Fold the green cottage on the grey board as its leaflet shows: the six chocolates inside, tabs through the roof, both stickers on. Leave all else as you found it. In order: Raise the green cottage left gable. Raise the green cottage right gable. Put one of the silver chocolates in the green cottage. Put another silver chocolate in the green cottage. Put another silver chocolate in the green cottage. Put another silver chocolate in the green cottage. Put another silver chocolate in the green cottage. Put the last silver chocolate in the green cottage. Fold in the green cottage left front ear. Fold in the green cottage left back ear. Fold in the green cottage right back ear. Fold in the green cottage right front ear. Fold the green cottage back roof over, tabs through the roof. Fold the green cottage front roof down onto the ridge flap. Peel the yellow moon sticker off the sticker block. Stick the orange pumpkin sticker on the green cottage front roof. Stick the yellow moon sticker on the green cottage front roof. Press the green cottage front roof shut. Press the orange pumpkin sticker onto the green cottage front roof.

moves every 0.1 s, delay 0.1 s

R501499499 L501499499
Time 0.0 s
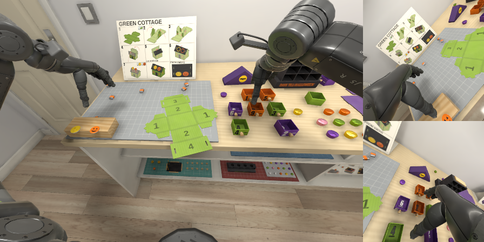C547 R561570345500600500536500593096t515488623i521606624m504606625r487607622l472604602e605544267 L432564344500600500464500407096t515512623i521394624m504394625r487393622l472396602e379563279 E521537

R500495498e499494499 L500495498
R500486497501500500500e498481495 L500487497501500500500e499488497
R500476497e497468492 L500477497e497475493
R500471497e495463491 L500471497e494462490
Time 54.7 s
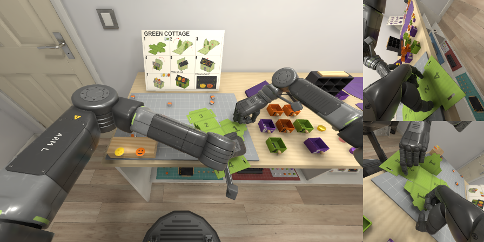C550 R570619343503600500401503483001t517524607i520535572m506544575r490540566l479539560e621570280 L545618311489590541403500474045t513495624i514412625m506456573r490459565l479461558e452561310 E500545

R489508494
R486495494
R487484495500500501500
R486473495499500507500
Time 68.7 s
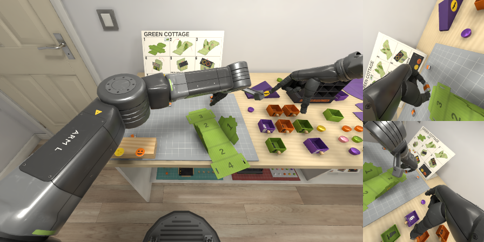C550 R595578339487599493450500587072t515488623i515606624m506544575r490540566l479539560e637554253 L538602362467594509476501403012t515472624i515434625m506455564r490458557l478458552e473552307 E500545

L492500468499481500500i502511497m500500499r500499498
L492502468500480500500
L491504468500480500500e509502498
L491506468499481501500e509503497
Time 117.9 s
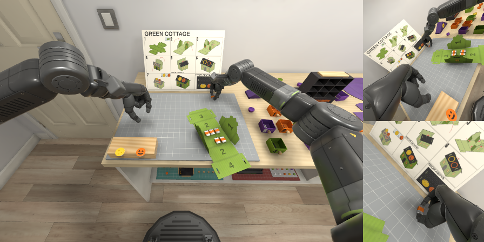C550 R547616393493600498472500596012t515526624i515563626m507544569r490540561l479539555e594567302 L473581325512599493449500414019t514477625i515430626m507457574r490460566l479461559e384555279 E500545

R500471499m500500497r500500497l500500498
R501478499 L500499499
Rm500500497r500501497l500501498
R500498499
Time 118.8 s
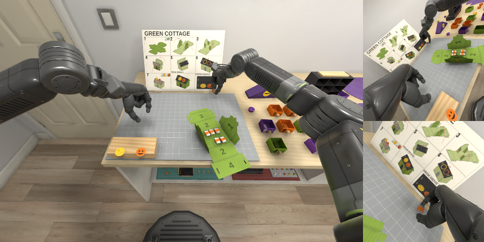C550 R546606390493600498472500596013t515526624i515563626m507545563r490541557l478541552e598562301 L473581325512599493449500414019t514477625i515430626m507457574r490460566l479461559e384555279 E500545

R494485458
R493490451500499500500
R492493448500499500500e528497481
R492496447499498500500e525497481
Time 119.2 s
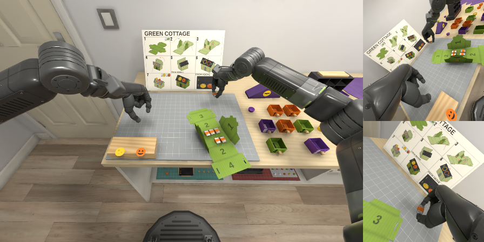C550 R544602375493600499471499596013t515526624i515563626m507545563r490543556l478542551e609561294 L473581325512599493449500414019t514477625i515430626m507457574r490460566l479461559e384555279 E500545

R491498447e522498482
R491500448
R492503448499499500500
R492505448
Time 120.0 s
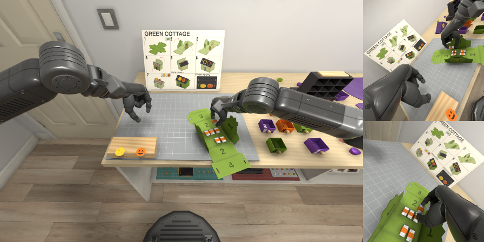C550 R537606331493600498467500594013t515526624i515563626m507545563r490543556l478542551e622564281 L473581325512599493449500414019t514477625i515430626m507457574r490460566l479461559e384555280 E500545

R495524471e503511493
R497524484e501511496
R499517493
R499510498
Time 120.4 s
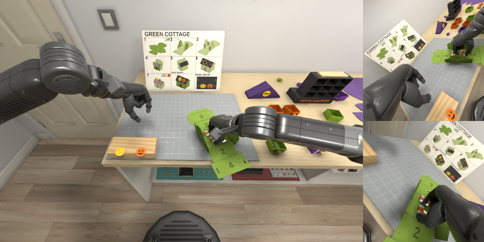C550 R535615323493600498467500594013t515526624i515563626m507545563r490543556l478542551e623568279 L473581325512599493449500414019t514477625i515430626m507457574r490460566l479461559e384555280 E500545

R500505499
R500503499
hold
hold
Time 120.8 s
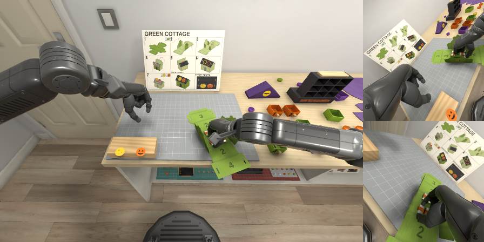C550 R535617323493600497467500594013t515526624i515563626m507545563r490543556l478542551e623569279 L473581325512599493449500414019t514477625i515430626m507457574r490460566l479461559e384555280 E500545

hold
Rt501506499i501494499
Rt500499500i500499500
Ri500501500
Rt500498500i500501500
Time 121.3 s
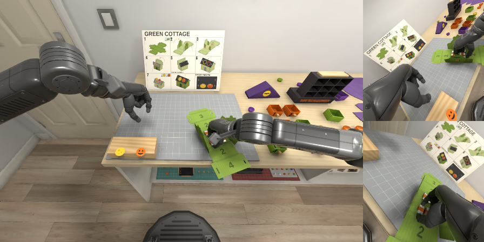C550 R535617323493600497467500594015t515524625i515565626m507545563r490543556l478542551e623569279 L473581325512599493449500414019t514477625i515430626m507457574r490460566l479461559e384555280 E500545

Rt500498500i500502500
Rt500498500i500503500
Rt500496500i500504500
Rt500499500i500505500m500499504r500499502l500499501
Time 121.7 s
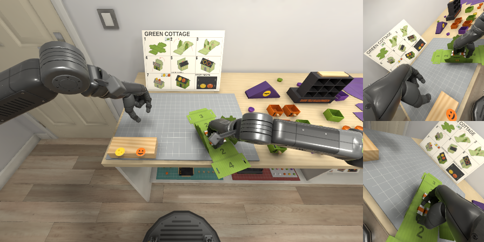C550 R535617323493600497467500594019t515522625i515568626m507545563r490543556l478542551e623569279 L473581325512599493449500414019t514477625i515430626m507457574r490460566l479461559e384555280 E500545

Rt500501500i500503500m500498507r500498506l501498505
Ri500501499m500498508r500499505l500498503
R500496499m500500506r500499503l501498505
R500491499m500500502r500500502l500500503
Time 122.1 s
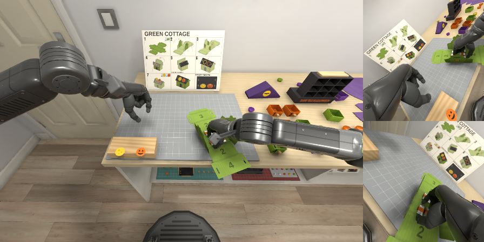C550 R535617323493600497467500594018t515523625i515570625m507543571r490541561l478540555e623569279 L473581325512599493449500414019t514477625i515430626m507457574r490460566l479461559e384555280 E500545

R500483500m500500502r500500502l500500503
R500474499m499500502r500500502l500500502
R500464499r500500502
R500456499m500501502r500500502l501500501
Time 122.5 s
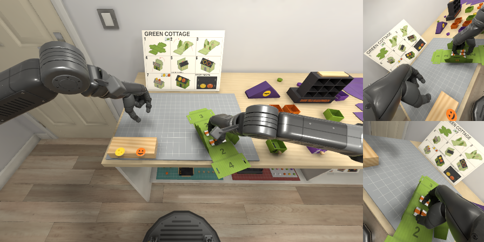C550 R535607323493600498467500594019t515523625i515571625m506543573r490541563l478539558e623564280 L473581325512599493449500414019t514477625i515430626m507457574r490460566l479461559e384555280 E500545

R500453500r500500502l501500501
R500456499
R500469499r500499501e500483503
R500484499r500499501
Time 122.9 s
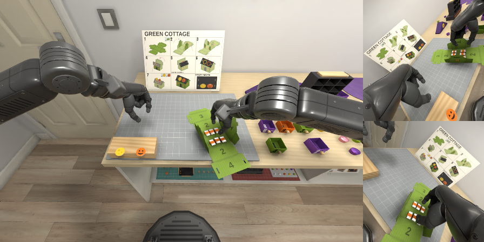C550 R535591323493600498467500594019t515523625i515571625m507544574r490541565l479539559e623557282 L473581325512599493449500414019t514477625i515430626m507457574r490460566l479461559e384555280 E500545

R500495499500500500500
hold
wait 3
R501500500
hold
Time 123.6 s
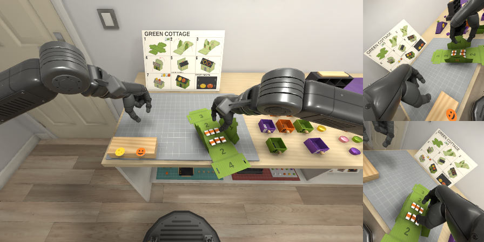C550 R535590323493600498467500594019t515523625i515571625m507544574r490540566l479539559e623556282 L473581325512599493449500414019t514477625i515430626m507457574r490460566l479461559e384555280 E500545

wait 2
Lt501501500i500498501
Lt500508501i501489502m499499511
Lt500521501i503478501m498485535
Lt500530499i506471498m497459547
Lt501528497i504477497m499442538
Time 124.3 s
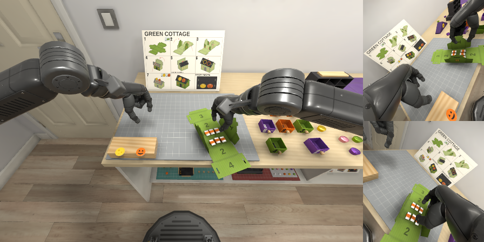C550 R535590323493600498467500594019t515523625i515571625m507544574r490540566l479539559e623556282 L473581325512599493449500414041t515490626i517414627m505452598r490460566l479461559e384555280 E500545

Li506486498m502456518
Li504494499m502475502
Lt500502499m502489499
hold
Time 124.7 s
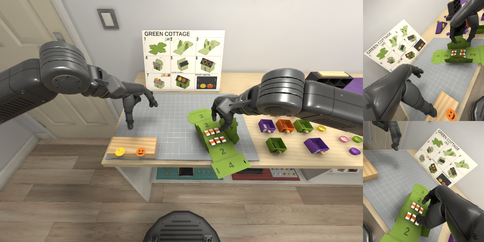C550 R535590323493600498467500594019t515523625i515571625m507544574r490540566l479539559e623556282 L473581325512599493449500414096t515512623i523395625m506399625r490460566l479461559e384555280 E500545

R503493499500499501500 L505497499501502500500t500495501i500506501m500508500
R509483499500497501500 L514494498503506500500t499490501i500511501m500513500
R521475499499495502500 L525494497505511499500t500485501i500512500m500513500
R535475498499492503500 L535497497507516499500t500486501i500511500m500512501e516500518
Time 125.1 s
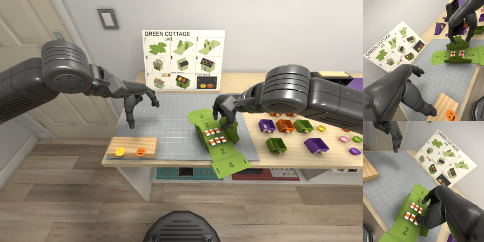C550 R538586323493600497464500593019t515523625i515571625m507544574r490540566l479539559e626554278 L477579325512599495444503417086t515505624i523403626m506406625r490460566l479461559e387555283 E500545

R542480498498490504500 L542501497508518498500t500487500i500511500m500513500
R542486498498490504500 L546503497509519497500t500486500i500513500m500512500
R531492498499493503500 L546506497509519496500t500487500i500511500m500512500
R514496499 L545508498508518496500t500489500i500512500m500512500
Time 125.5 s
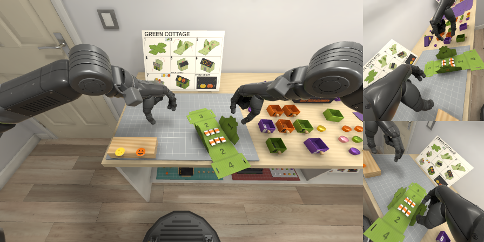C550 R553579322488599494452500588019t515523625i515571625m507544574r490540566l479539559e635553262 L494580325514599503425513435054t515488624i523418625m506420625r490460566l479461559e396558292 E500545

R502498499500499500500 L544511498507518495500t500490500i500512500m500512500
L543513498507518494500t500491500i500511500m500505500e526514516
L540516498507517495500t500492500i500505500m500504500
L534518498505513496500t500497500i500503500
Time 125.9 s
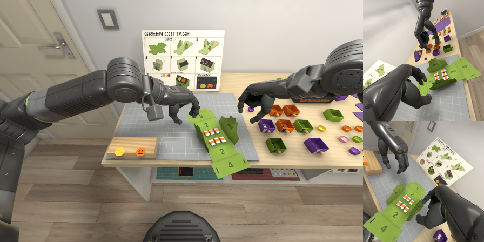C550 R555578322488599493451500587019t515523625i515571625m507544574r490540566l479539559e635553261 L513585324522597508412523458029t515476624i523432626m506432625r490460566l479461559e407563299 E500545

L523516498503508497500
L510509498t500496499i500504499m500504499r500500499l500500499
L501501499501501499500t500498500i500501500m500501500r499500500l500501500
Lt500499500
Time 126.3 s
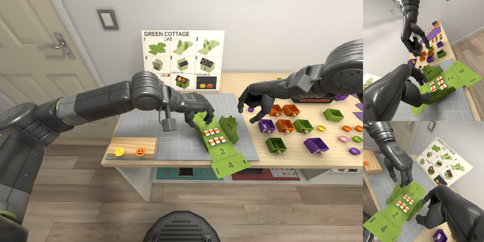C550 R555578322488599493451500587019t515523625i515571625m507544574r490540566l479539559e635553261 L521591324526596509409527468023t515472624i523435625m506435625r490460565l479461559e410567300 E500545

Lr500500501l500500501
L499499499m500499500
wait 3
R498499499
L498499499
hold
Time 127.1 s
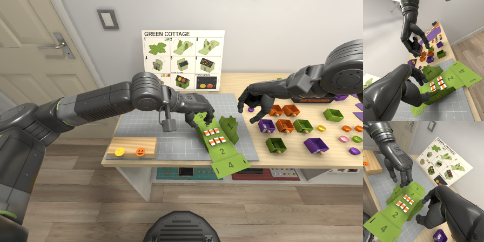C550 R555578322488599493451500587019t515523625i515571625m507544574r490540566l479539559e635553261 L521591324526596509409528468023t515472624i523434625m506434625r490460566l478461560e410567300 E500545

hold
hold
L499506499
L499514499
L499519499
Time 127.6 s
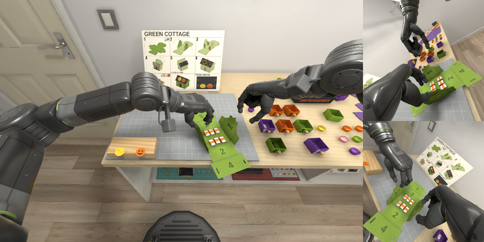C550 R555578322488599493451500587019t515523625i515571625m507544574r490540566l479539559e635553261 L521593324526596509409528468023t515472624i523434625m506434625r490460566l478461560e410569300 E500545

L499518499
L498517499
L499515499
L499509499
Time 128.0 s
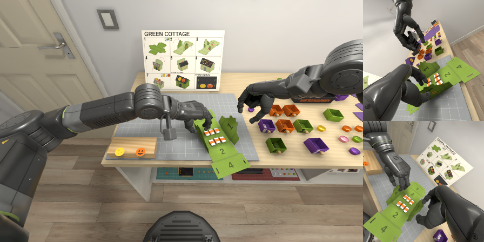C550 R555578322488599493451500587019t515523625i515571625m507544574r490540566l479539559e635553261 L521600324526596509409528468023t515472624i523434625m506434625r490460566l478461560e410573299 E500545

hold
hold
hold
Lt500495500i500505500m500505500
hold
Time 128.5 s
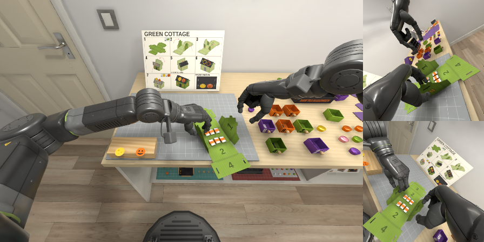C550 R555578322488599493451500587019t515523625i515571625m507544574r490540566l479539559e635553261 L521602324526596509409528468022t515472624i524435626m506434625r490460566l478461560e410574298 E500545

Lt500495500i500506500
Lt500496500i500506500m500505500
Lt500496500i500506500m500505500
Lt500496500i500506500m500505500
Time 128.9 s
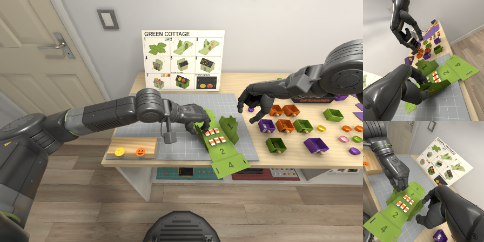C550 R555578322488599493451500587019t515523625i515571625m507544574r490540566l479539559e635553261 L521602324526596509409528468009t515466624i524442626m506441625r490460566l478461560e410574298 E500545

Lt500496500i500506500m500505500
Lt500496500i500506500m500505500
Lt500496500m500505500
Lt500495500m500504500
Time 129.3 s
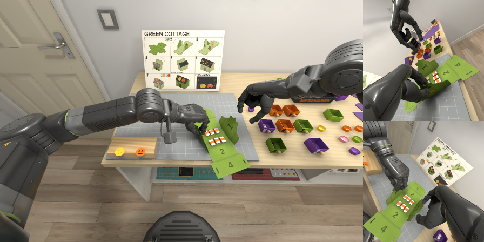C550 R555578322488599493451500587019t515523625i515571625m507544574r490540566l479539559e635553261 L521602324526596509409528468000t515462625i524448626m506447625r490460566l478461560e410574299 E500545

Lt500497498i499504498m500501499
Lt500492497i499505498m500502498r500499498l501500498
Lt501488495i498507497m499504497r500500497
Ll501500497
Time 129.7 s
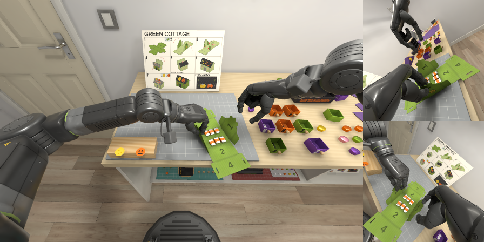C550 R555578322488599493451500587019t515523625i515571625m507544574r490540566l479539559e635553261 L521602324526596509409528468000t515461624i524449626m506448625r490460565l479461558e410574298 E500545

L498499499500499500500r500500497l501500497
L497498499500496499500r500500497
L495498499500493499500r500500497l500500498
L493498499500490500500r500500497l500500498
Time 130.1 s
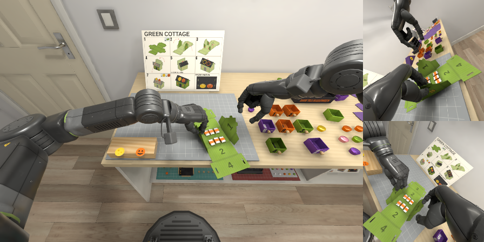C550 R555578322488599493451500587019t515523625i515571625m507544574r490540566l479539559e635553261 L520602324526596510411528464000t515461624i524449626m506448625r491460561l479461555e409575298 E500545

L491498499500488500500
L490499498500485500500r500500497l500499498
L490499499500484500500
L490499500501483500500
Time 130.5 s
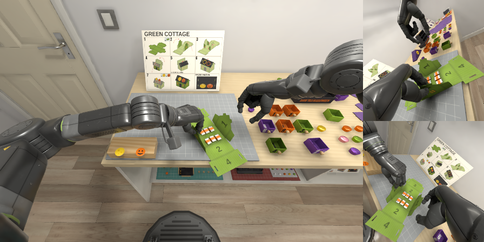C550 R555578322488599493451500587019t515523625i515571625m507544574r490540566l479539559e635553261 L517602324523596515420528447000t515461624i524450625m506448625r491460558l479460553e408577296 E500545

L491498500501482500500r499499499l500499498e504505501
L491499500500481501500
L491498501500482500500
L491499502500482500500r500499499l500499499
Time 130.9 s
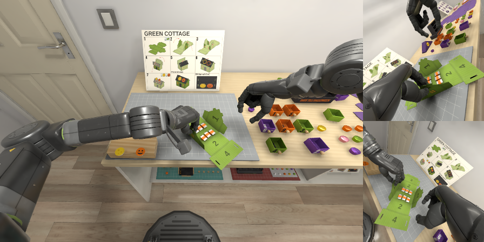C550 R555578322488599493451500587019t515523625i515571625m507544574r490540566l479539559e635553261 L513601325519596521436528428000t515461624i524450625m506447625r490459557l478459551e410580297 E500545

L491499502500482500500
L492499502500482500500
L492499504500482501500r500498499
L493499505500482501500
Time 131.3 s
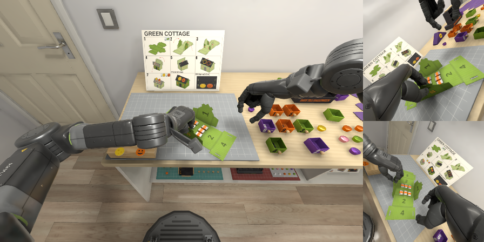C550 R555578322488599493451500587019t515523625i515571625m507544574r490540566l479539559e635553261 L509601327513596525457528414000t515461624i524450625m506447625r490458556l478458551e415582298 E500545

L493499505501482500500
L493500505501482500500
L493500506500482500500e518500506
L494499507500482501500
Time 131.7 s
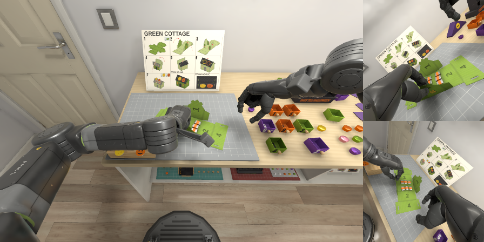C550 R555578322488599493451500587019t515523625i515571625m507544574r490540566l479539559e635553261 L507602329506596528480528406000t515461624i524450625m506447625r490457556l478458551e422584300 E500545

L495499507500484501500
L496500506500486500500
L496500505500489500500
L496499503500492500500
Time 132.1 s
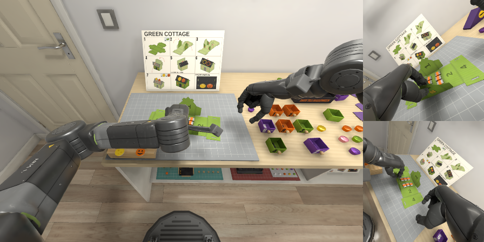C550 R555578322488599493451500587019t515523625i515571625m507544574r490540566l479539559e635553261 L505602333500596528501528404000t515461624i524450625m506447625r490457556l478458551e428585302 E500545

L497499502500494500500
hold
hold
hold
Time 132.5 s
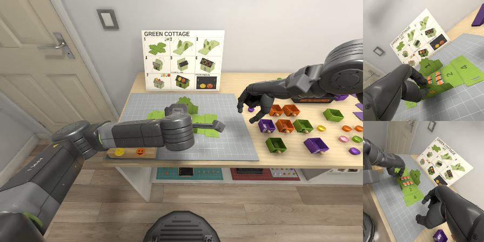C550 R555578322488599493451500587019t515523625i515571625m507544574r490540566l479539559e635553261 L504602333499596528504528404000t514462624i524449626m506447625r490457556l478458551e430585302 E500545

Lt501495499i499503499m500503499
Lt500501500i500501500m500501500
Li500499500m500499500
Lt500501500i500498500m500498500
Lt500501500i500497500m500497500
Lt500502500i500496500m500497500
Lt500508500i500487501m500492500r500501504l500501503
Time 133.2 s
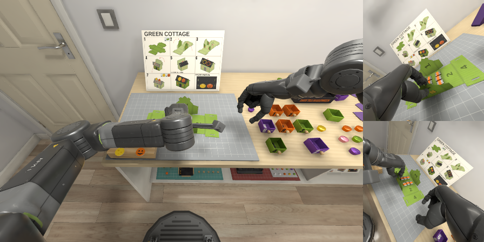C550 R555578322488599493451500587019t515523625i515571625m507544574r490540566l479539559e635553261 L504602333499596528504528404003t514463624i524447626m506444625r490457556l478458551e430585302 E500545

Lt501507500i500490500
Lt501505500r500502507l501502506
Ll500501504
Lr500500504l500500503
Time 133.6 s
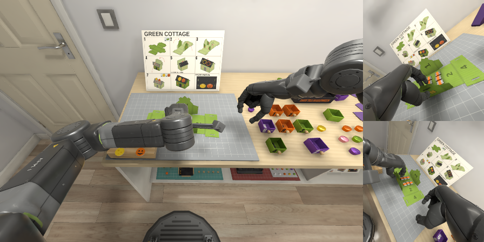C550 R555578322488599493451500587019t515523625i515571625m507544574r490540566l479539559e635553261 L504602333499596528504528404017t515470624i524437626m506437625r490459562l478460556e430585302 E500545

Lr500500502l500500502
L499498499r500500502
L499496499
L499493497r500500502l501500501
L499489496r500501501
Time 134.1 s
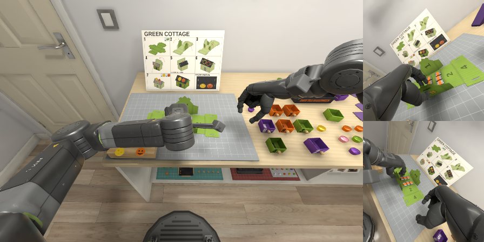C550 R555578322488599493451500587019t515523625i515571625m507544574r490540566l479539559e635553261 L504601333499596528504528404018t515470624i524437626m506437625r490459565l478460558e430584303 E500545

L500484495
L499479494l500501501e504483508
L499476494e501472511
L499475496e500465511
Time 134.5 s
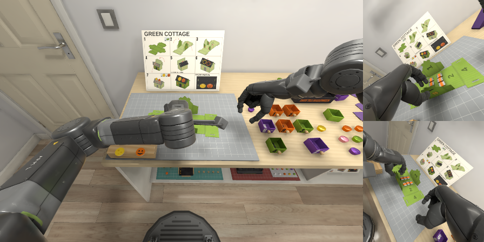C550 R555578322488599493451500587019t515523625i515571625m507544574r490540566l479539559e635553261 L504594331499596528504528404018t515470624i524437626m506437625r490460566l479461559e431578305 E500545

L499480498e500472507
Le500485503
L499497499
L499499499
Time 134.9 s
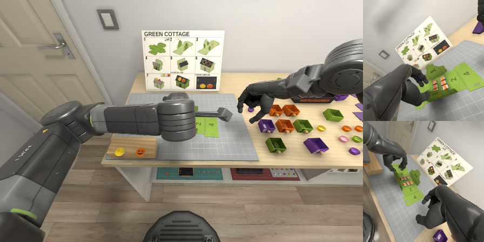C550 R555578322488599493451500587019t515523625i515571625m507544574r490540566l479539559e635553261 L504589331499596528504528404018t515470624i524437626m506437625r490460566l479461559e431571307 E500545

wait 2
Lt500504501i500494501m500503498
Lt499517503i498480503m499514486
Lt500531501i495467501m500520467
Lt500536498i495467498m500514460
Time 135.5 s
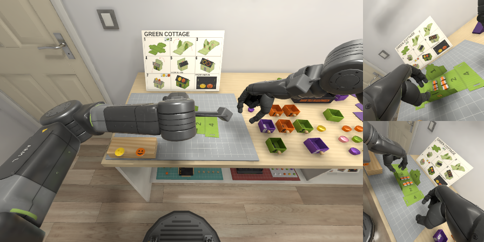C550 R555578322488599493451500587019t515523625i515571625m507544574r490540566l479539559e635553261 L504588331499596528504528404029t515479626i523424628m505446617r490460566l479461559e431571307 E500545

Lt501527496i495476495m501505465
Li495489497
Lm501500492
Li498498499m500500497
